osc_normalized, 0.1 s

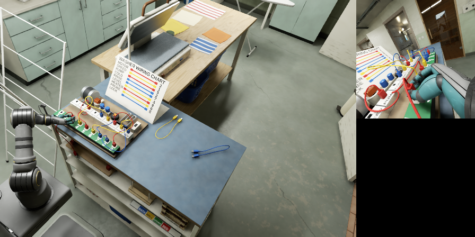R 489 208 984, 93 -7 -35, -7 -100 0, 12, tips 12 25 104, 17 49 106, 4 50 105. Base. Camera -134 -741 2156, 62 27 -73, 51 -85 12

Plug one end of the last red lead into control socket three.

[-0.001, 0.001, -0.003, 0.000, 0.000, 0.000, 1.00, 0.000, 0.000, 0.000, 0.000, 0.000, 0.000, 0.000, 0.000, 0.000, 0.000, 0.000, 0.000]
